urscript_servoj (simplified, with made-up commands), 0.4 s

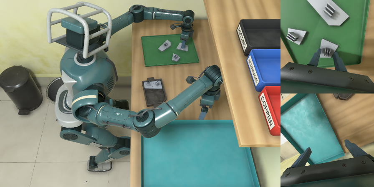R joints 124 35 -105 64 -67 107 -131, 531 -269 259, 0 0 -100, 35 94 0, 110. L joints 91 39 -87 58 89 -92 -3, 595 330 38, 0 -1 -100, 37 93 -1, 41. Torso joints 253. Base. Camera 210 -811 1183, 5 56 -82, 100 -9 0
right: servoj([2.1641, 0.6059, -1.8284, 1.1120, -1.1759, 1.8697, -2.2874])
right: rq_move(0)
left: servoj([1.5797, 0.6812, -1.5218, 1.0066, 1.5575, -1.6135, -0.0560])
left: rq_move(161)
set_torso([0.253])
set_base([0.000, 0.000, 0.0000])

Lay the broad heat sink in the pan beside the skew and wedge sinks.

left: servoj([1.5554, 0.6829, -1.5212, 1.0110, 1.5492, -1.5910, -0.0540])
